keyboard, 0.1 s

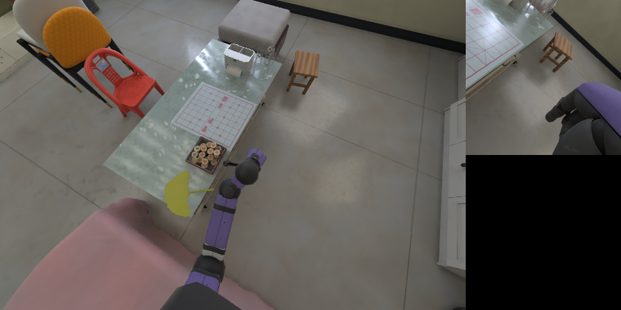R 85 694 234, 1 100 -1, 44 1 90, 53, tips 15 -2 122, 15 96 121, 7 36 87, -8 31 79, -18 32 71. Base. Camera 917, 0 93 36, 100 0 0

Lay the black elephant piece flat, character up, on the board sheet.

> a8 f7 w17 k1 q3 l1 x13 thumb 0 5 0 index 0 -3 1
